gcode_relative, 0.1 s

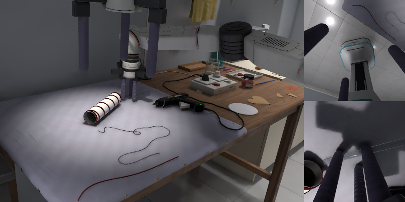R 633 -715 12, 0 0 -100, -12 -99 0, 37. L 606 -83 328, 0 0 -100, 0 -100 0, 116. Camera 545 446 475, -1 -93 -38, -100 -3 8

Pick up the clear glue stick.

T1 G91 G1 X-6.5 Y-7.6 Z2.4 A0.0 B0.0 C0.0 S37.7
